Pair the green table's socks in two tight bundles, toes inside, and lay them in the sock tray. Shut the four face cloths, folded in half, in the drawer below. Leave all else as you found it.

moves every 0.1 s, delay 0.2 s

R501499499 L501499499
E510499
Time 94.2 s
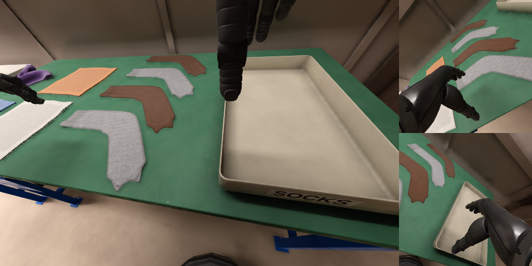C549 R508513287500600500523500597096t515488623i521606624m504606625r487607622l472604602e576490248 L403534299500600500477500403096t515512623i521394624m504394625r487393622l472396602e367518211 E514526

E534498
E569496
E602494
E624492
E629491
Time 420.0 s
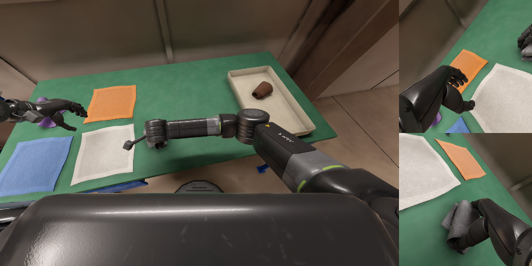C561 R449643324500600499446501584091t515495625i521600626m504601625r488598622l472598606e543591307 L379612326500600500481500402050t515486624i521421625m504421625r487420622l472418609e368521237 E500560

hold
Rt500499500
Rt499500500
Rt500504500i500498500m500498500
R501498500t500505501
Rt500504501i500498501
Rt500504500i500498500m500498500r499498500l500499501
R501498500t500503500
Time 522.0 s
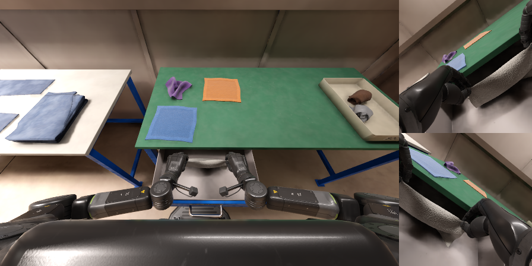C555 R534654314487590541490457590000t516544622i516559626m503556625r488551621l473552609e618600255 L482654315514590541489543410000t518456622i524442626m504447624r488449622l472447609e395613258 E500554

R500501502 L501500502
L501501502e500498504
hold
hold
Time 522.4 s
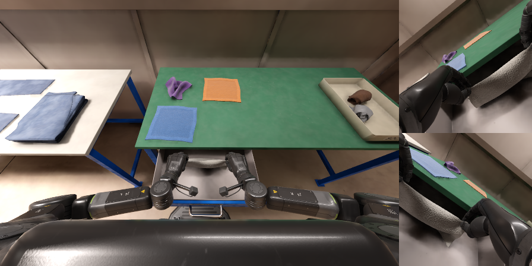C555 R534654315487590541490457590000t516544622i516559626m503556625r488550621l473552609e618600256 L483654315514590541489543410000t518456622i524442626m504447624r488449622l472447609e395613258 E500554

hold
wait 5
R499498497498500500500 L499498497499500500500
R499497493497500500500 L499497492497500500500
R500496487495500500500 L499496486495500500500
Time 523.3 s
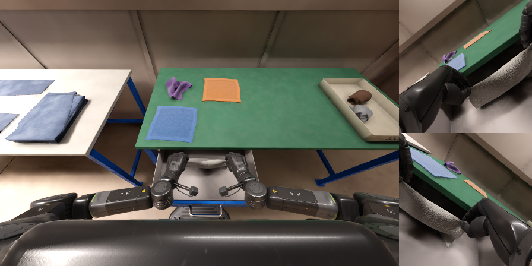C555 R534655315487590541490457590000t516544622i516559626m503556625r488550621l473552609e618600256 L483654315514590541489543410000t518456622i524442626m504447624r488449622l472447609e395612259 E500554

R500497482494500500500 L499497482494500500500
R500497480492500500500 L499498480492500500500
R499499480491500501500e504496499 L500499480491501500500
R500500484492500500500e503496501 L500500484492500500500
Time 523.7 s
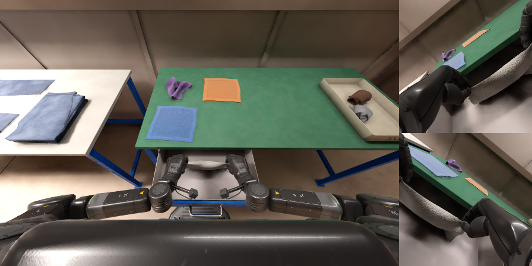C555 R534654310487592536490462592000t516544622i516559626m503556625r488550621l473552609e619600254 L482653310514592536489538408000t518456622i524442626m504447624r488449622l472447609e394612258 E500554

R500501488494500500500 L500501489494500500500
R500500494 L500501494496500500500
R500500498498500500500t503528485
Lr500501500
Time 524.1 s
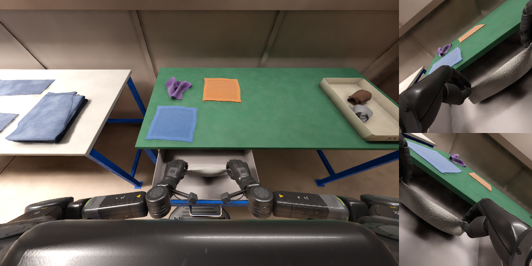C555 R534653303486595527491471595000t516544622i516559626m503556625r488550621l473552609e620598254 L482653304514595527489529405000t518456622i524442626m504447624r488449622l472447609e394612256 E500554

hold
hold
hold
hold
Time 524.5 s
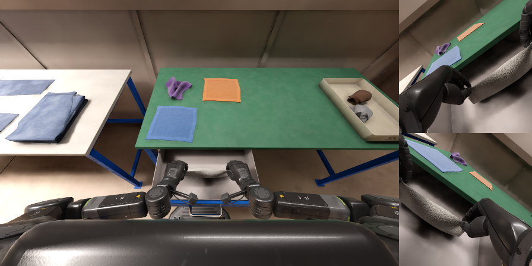C555 R534654302486596526491473596000t516544622i516559626m503556625r488550621l473552609e620598254 L482654303514596525488527404000t518456622i524442626m504447624r488450622l472447609e394612256 E500554

hold
R499500500
R499502499499500500500 L500501500499500500500
R499504498497500500500 L500503499498500500500
R500505498497500500500 L500505498497500500500
R500505499496500500500 L500506498496500500500
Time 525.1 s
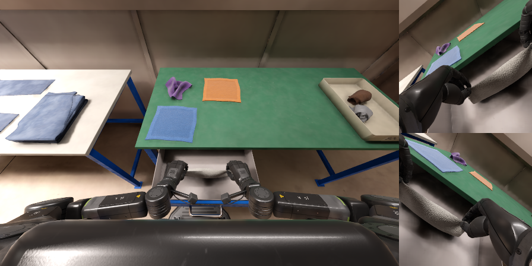C555 R534654302486596525491473596000t516544622i516559626m503556625r488550621l473552609e620598254 L482654303514596525488527404000t518456622i524442626m504447624r488450622l472447609e394612256 E500554

R500505499496500500500 L500505498496500500500
R500505499496500500500 L500505498496500500500
R499505498497500500500 L499505498497500500500
R499505498497500500500 L499505498497500500500
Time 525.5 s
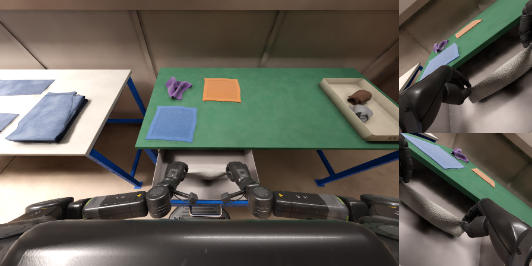C555 R534656301486597521491478597000t516544622i516559626m503556625r488550621l473552609e620598254 L482656301514597521488522403000t518456622i524442626m504447624r488450622l472447609e394612256 E500554

R500505497497500500500 L499505498496500500500
R500505498496500500500 L500505498496500500500
R500506498496500500500 L500505499496500500500e501499504
R500506499496500500500 L500505499497500500500e501500504
